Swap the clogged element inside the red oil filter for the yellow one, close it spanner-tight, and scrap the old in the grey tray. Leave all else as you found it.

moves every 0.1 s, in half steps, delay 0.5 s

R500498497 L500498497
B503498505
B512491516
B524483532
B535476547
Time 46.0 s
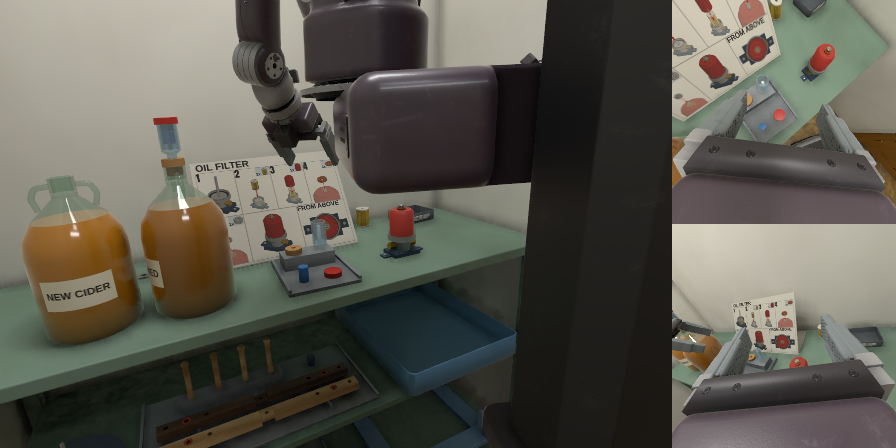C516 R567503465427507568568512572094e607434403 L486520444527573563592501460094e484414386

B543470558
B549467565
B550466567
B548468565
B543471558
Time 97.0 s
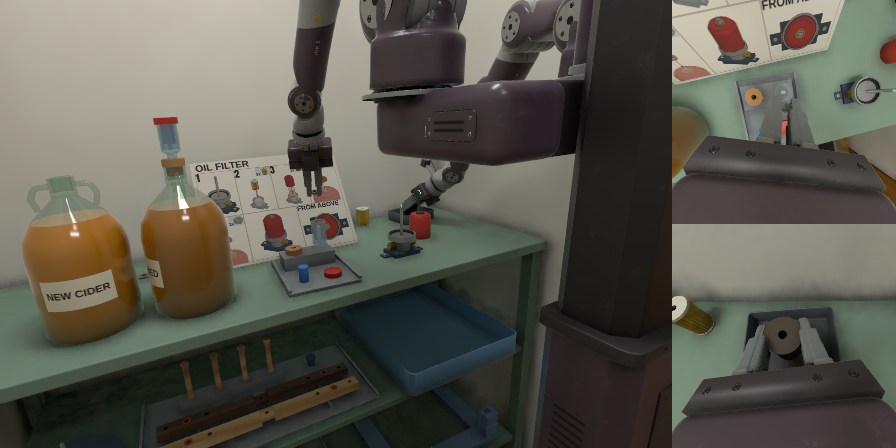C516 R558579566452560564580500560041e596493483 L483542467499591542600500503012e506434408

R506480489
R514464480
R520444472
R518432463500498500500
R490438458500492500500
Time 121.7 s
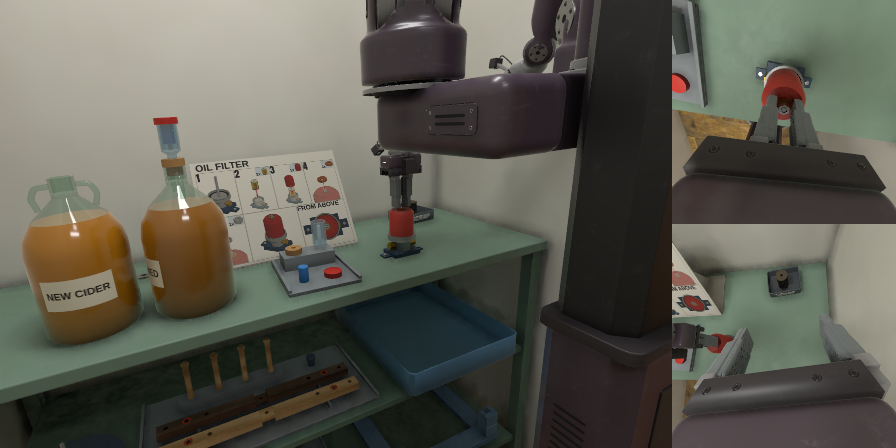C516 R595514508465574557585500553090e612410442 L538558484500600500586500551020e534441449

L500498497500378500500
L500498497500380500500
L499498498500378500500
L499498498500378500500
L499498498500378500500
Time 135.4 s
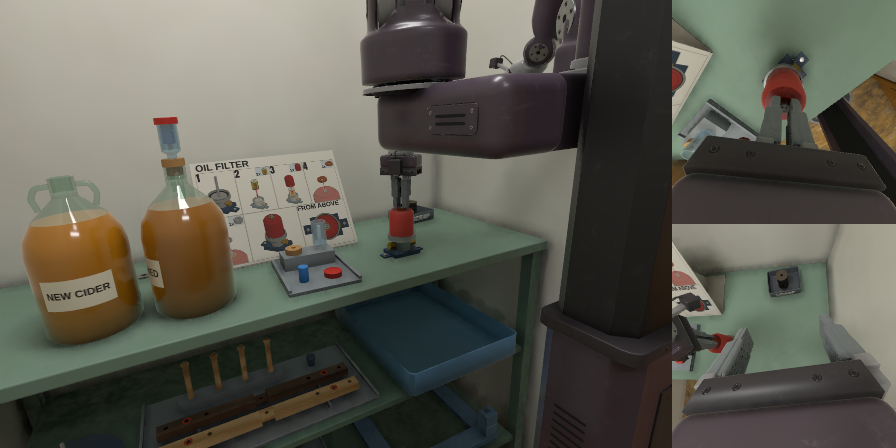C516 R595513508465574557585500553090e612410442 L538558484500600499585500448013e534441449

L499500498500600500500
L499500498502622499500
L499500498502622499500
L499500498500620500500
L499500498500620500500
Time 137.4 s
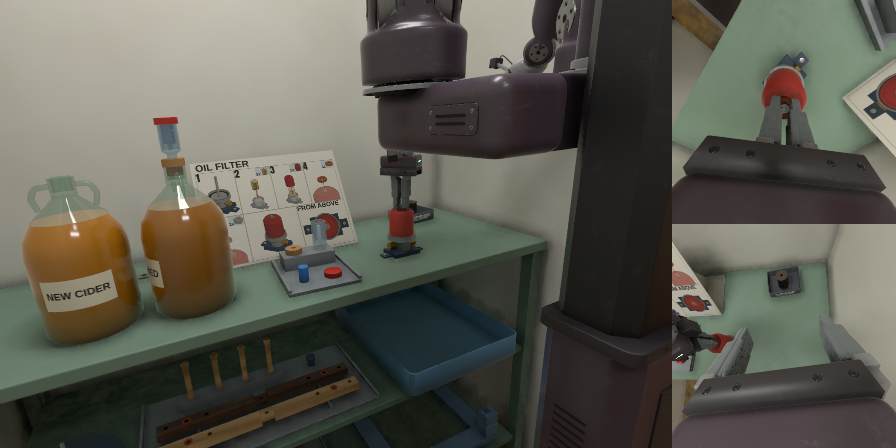C516 R595514508465574557585500553090e612410442 L538558484500600500422500563012e534441449

L499500498502622499500
L499498498502622499500
L499498498500614500510
L499498498501578502508
hold
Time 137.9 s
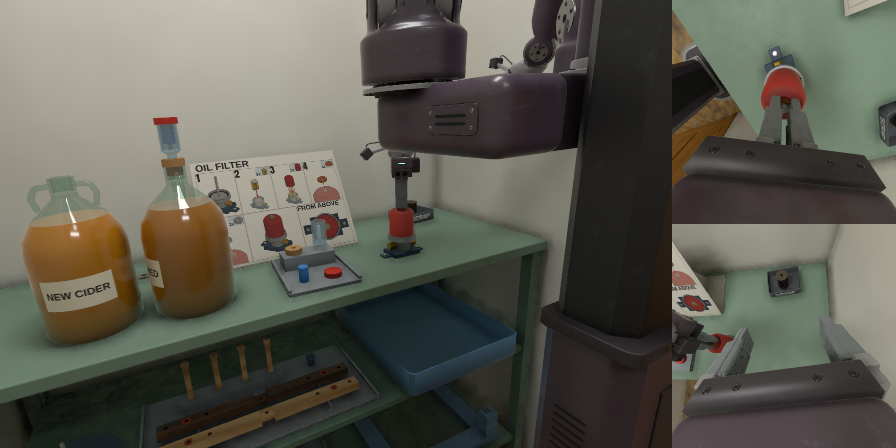C516 R595514508465574557585500553090e612410442 L538558484500600499533501594012e534442449

L499498496502464499500
L499498496500408500500
Re500500500 L500500497500382500500e501498507
L500500497500378500500
L499498498500378500500
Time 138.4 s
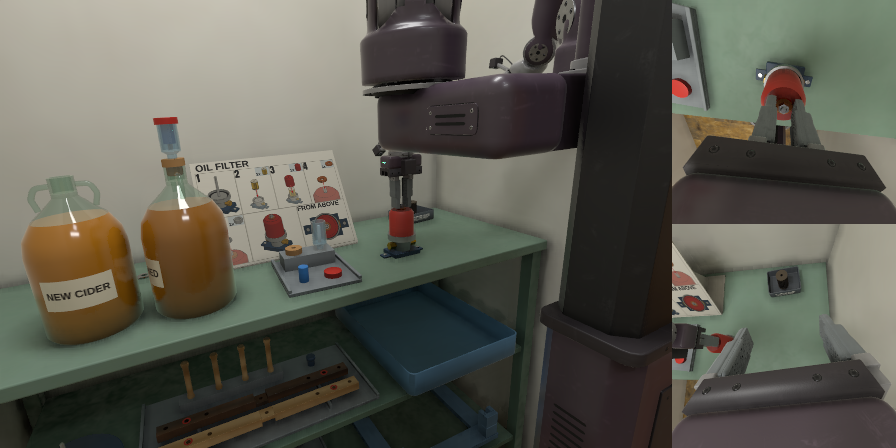C516 R595514508465574557585500553090e612410442 L538558485500600500594501534021e534442449

L499498498500378500500
L500498497500380500500
L499498496500378500500
L499498498500378500500
L499498498500378500500
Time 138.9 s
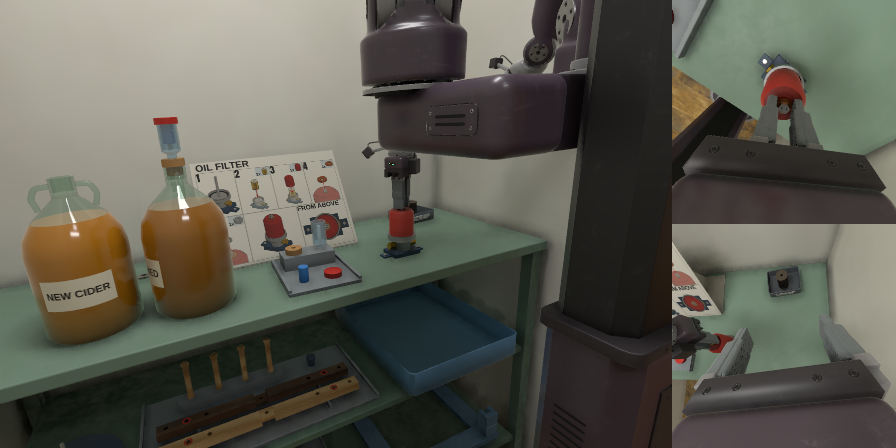C516 R595514508465574557585500553090e612410442 L538559484500600500546500589020e534441449

L500498497500380500500
L500498497500380500500
L499498496500378500500
L497498497500378500500
L499498498500380500500
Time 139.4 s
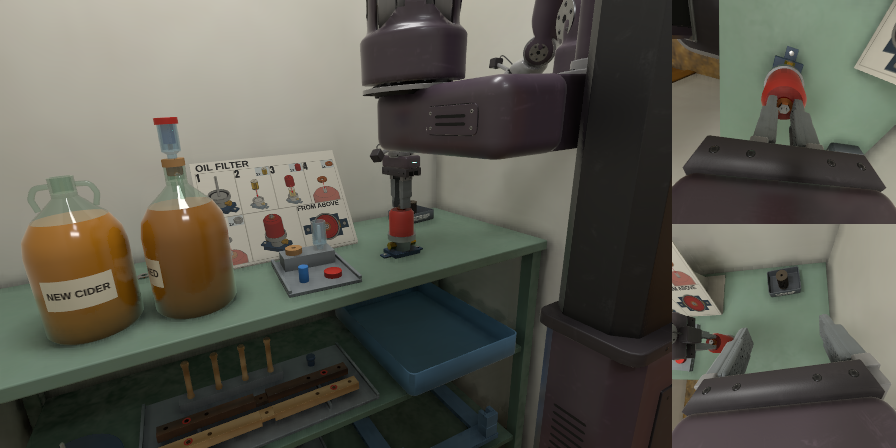C516 R595514508465574557585500553090e612410442 L538558484500600500440500580020e534441449

L500500497500378500500
L500500497500378500500
L500498497500378500500
L499498498500380500500
L499498498500378500500
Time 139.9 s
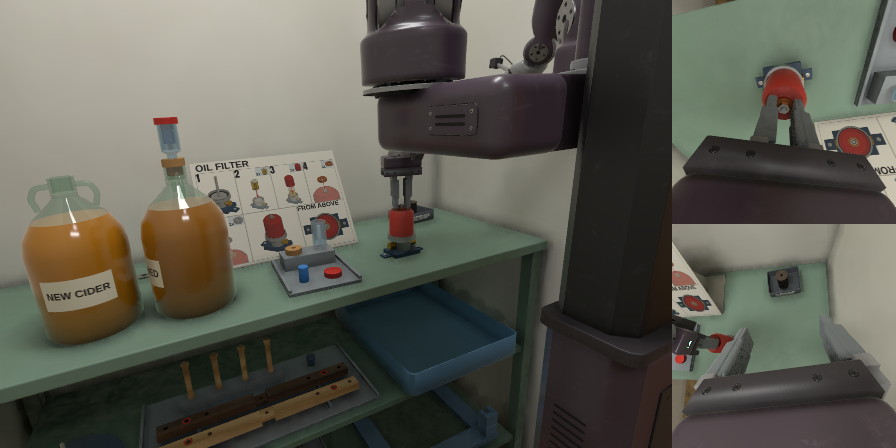C516 R595514508465574557585500553090e612410442 L538558484500600500402500481020e534441449

L499498498501378502500
L500498497501378502500
L500498497503380500500
L499498498502386499480
L497498497500422500500
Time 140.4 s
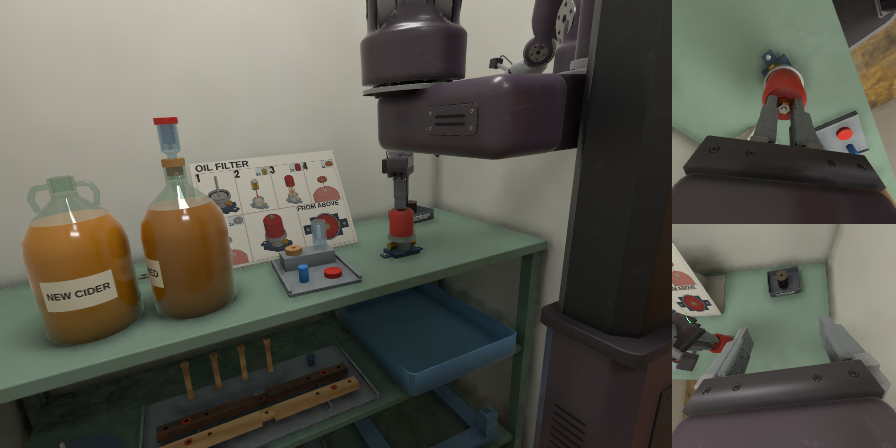C516 R595514508465574557585500553090e612410442 L538558484500600499475499403020e534441449

hold
L499498498500536500500
L499500498500590500500
L499500498500616500500
L499500498500622500500
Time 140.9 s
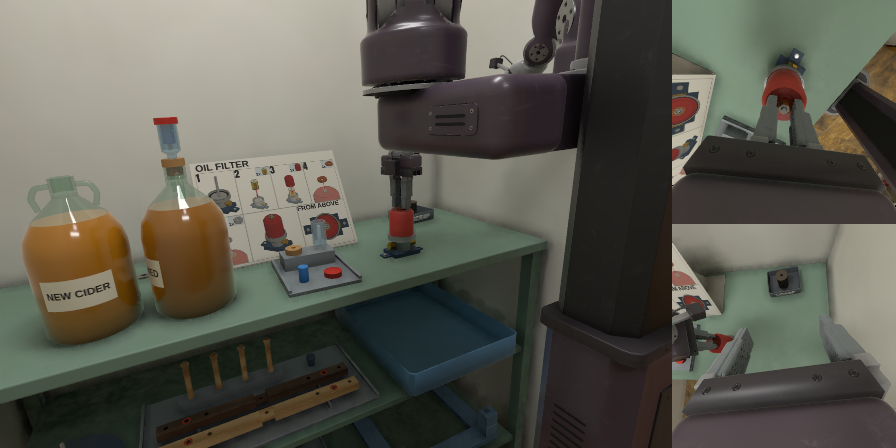C516 R595514508465574557585500553090e612410442 L538558484500600500580500439013e534441449

L499500498500620500500
L499500498500620500500
L499500498500620500500
L499500498500620500500
L499500498500620500500
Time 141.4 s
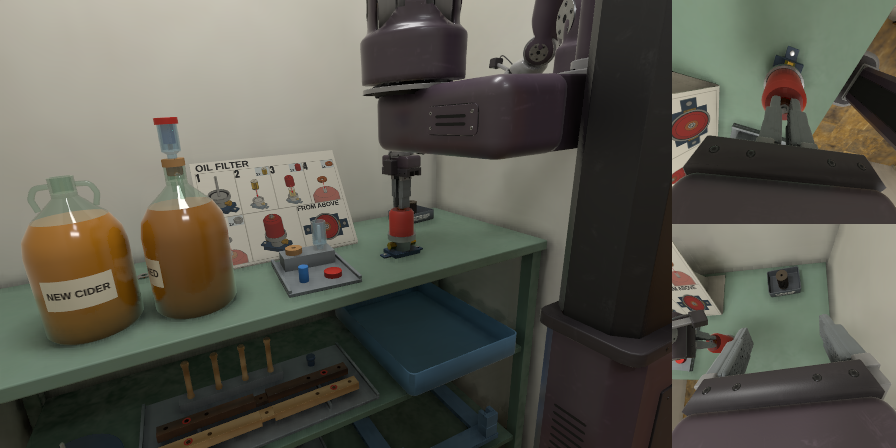C516 R595514508465574557585500553090e612410442 L538558484500600500533500406012e534441449

L499500498499620498500
L499500498499620498500
L499500498500620500500
L499500498502620499500
L499500498502620499500
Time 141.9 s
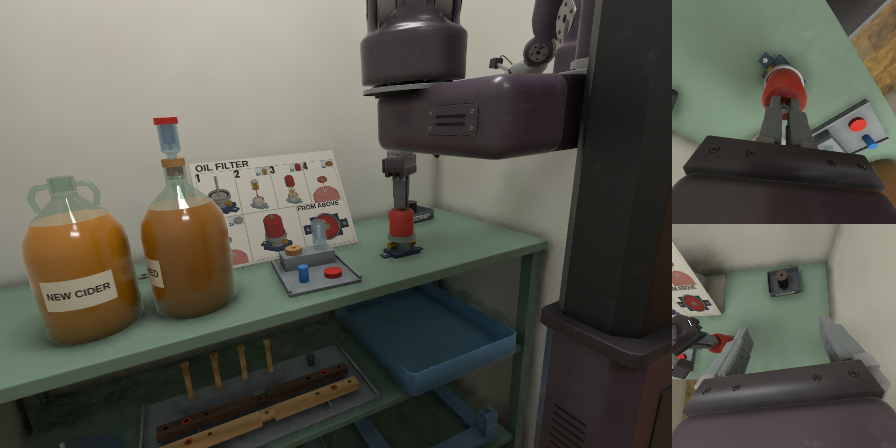C516 R595514508465574557585500553090e612410442 L538558484500600500431500428012e534441449

L499500498500620500500
L499500498501620502500
L499500498503620500500
L499500498502620499500
L499500498500620500500
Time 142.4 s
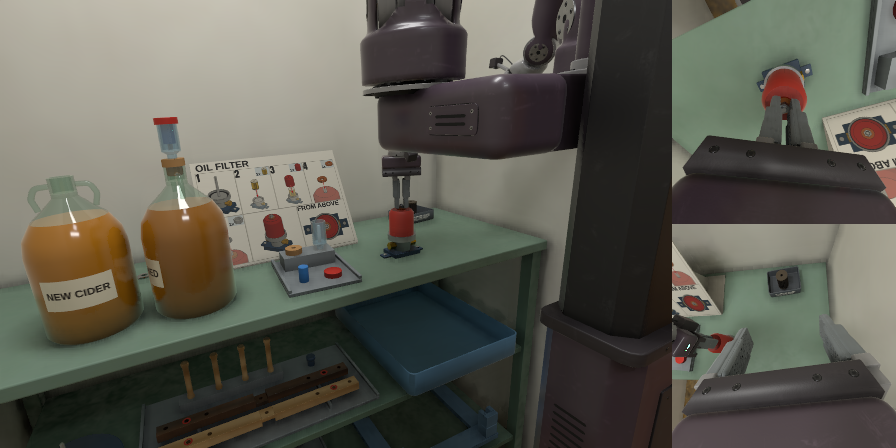C516 R595514508465574557585500553090e612410442 L538558484501600500405501530012e533442449

L499500498500620500500
L499500498500620500500
L499500498500620500500
L499500498502620499500
L499500498502612499500
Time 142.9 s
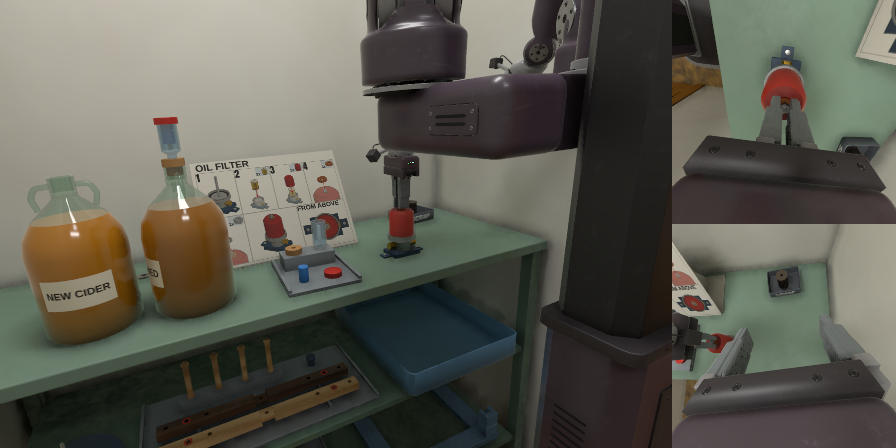C516 R595514508465574557585500553090e612410442 L538559484500600500484500599012e533442449

L499498498502570499500
L500498497501526502500
L500498497501506502500
L500498497500502500500
hold
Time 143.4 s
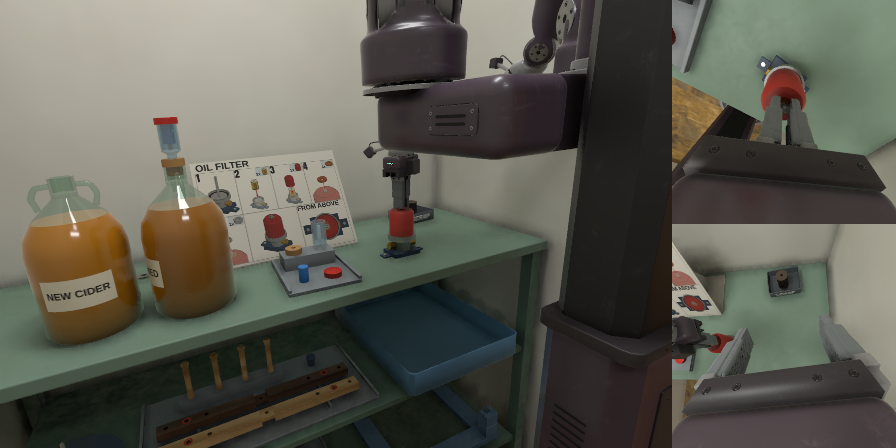C516 R595514508465574557585500553090e612410442 L538559484500600499574500567012e534442449

hold
L500498497500500500510
L500498497500500500509
hold
hold
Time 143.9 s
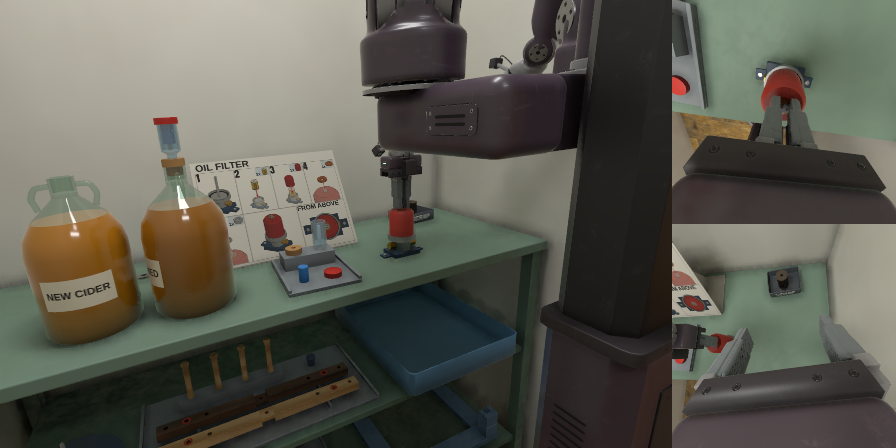C516 R595514508465574557585500553090e612410442 L538559484500600500591500541012e534442449

L497500497502494499500
L497498497502462499500
L499498498500428500500
L499498498500412500500
L500498497500408500500
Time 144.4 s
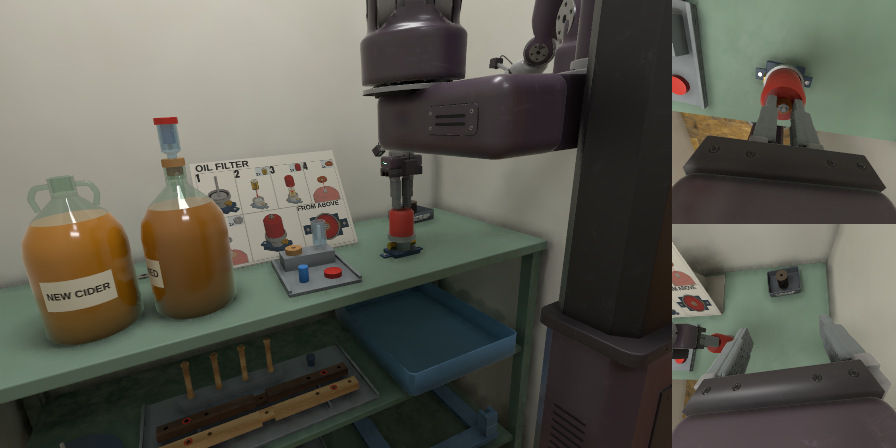C516 R595514508465574557585500553090e612410442 L538559484500600500591501541021e534442449

L500498497500408500500
L500498497500414500479
L497498497500444500500
L499498498500482500500
L499500498500532500500
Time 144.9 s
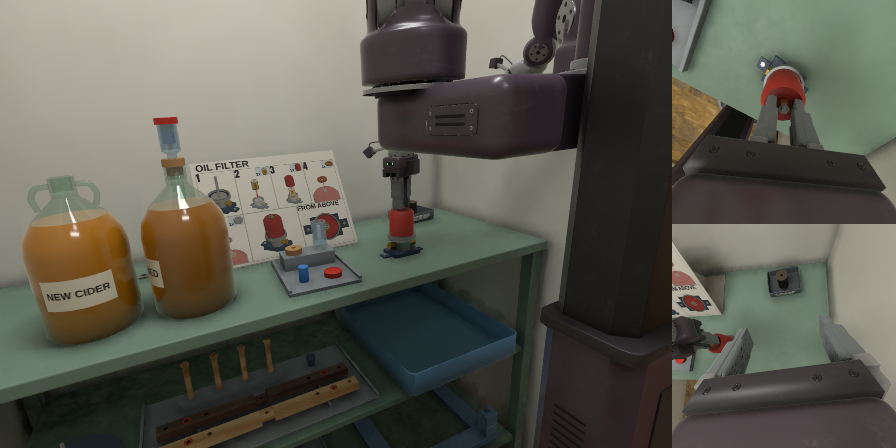C516 R595514508465574557585500553090e612410442 L538559485500600500559500581021e534442449

L499500498500572500500
L499500498500592500500
L500500497500598500500
L500498497500596500500
L500498497502588499500
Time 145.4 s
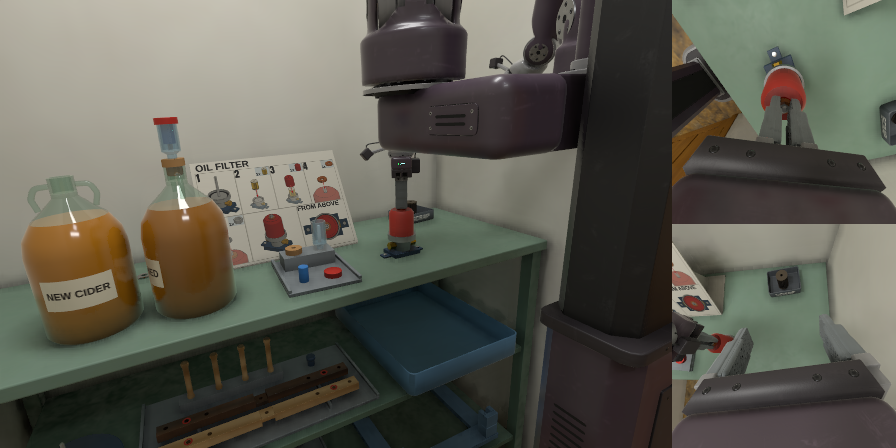C516 R595514508465574557585500553090e612410442 L538559484500600500521500598013e534442449

L499498498502556499500
hold
hold
L499498498500500500500
hold
